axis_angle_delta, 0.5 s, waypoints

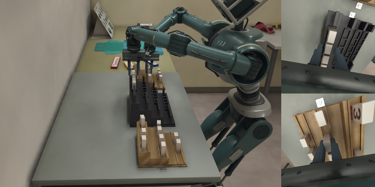R 423 -265 85, 0 0 -100, 100 0 0, 15. L 521 -27 174, 0 -1 -100, -100 0 0, 30. Base. Camera 559 1371 758, -5 -89 -45, -100 5 2

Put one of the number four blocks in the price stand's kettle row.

right position: 0.2 5.0 6.0; rotation: 0.03 0.20 0.98 0.6; gripper: 0.0
left position: -0.6 8.0 5.0; rotation: 0.99 -0.12 0.03 0.4
base: 0.0 0.0 0.0
